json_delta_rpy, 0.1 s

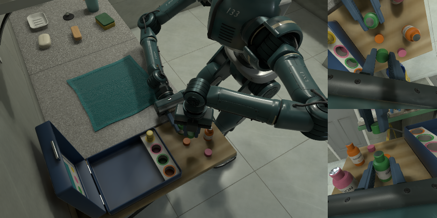R 387 259 34, -8 97 -25, 100 9 1, 30. L 386 324 92, 0 0 -100, -84 54 0, 25. Base. Camera 632 701 837, -22 -54 -81, -93 38 0

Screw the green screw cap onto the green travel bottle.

{"right": {"grip": 0.00}, "left": {"position": {"x": 0.1, "y": -12.7, "z": -1.1}, "rotation": {"roll": 0.1, "pitch": -0.1, "yaw": 10.3}, "grip": 0.00}}
